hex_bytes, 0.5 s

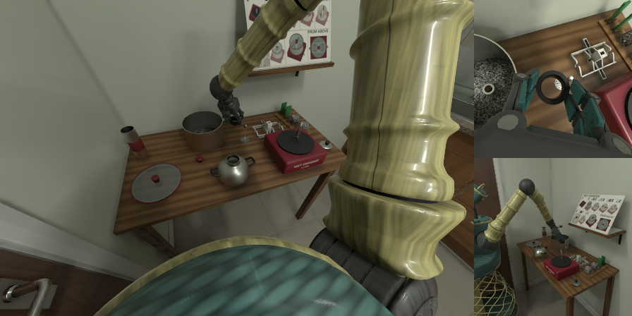R -14 437 695, 19 85 48, 93 0 -36, 58. Camera 602, 0 72 69, 100 0 0

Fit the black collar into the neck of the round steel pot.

38C9FD4B670E7F098B96D
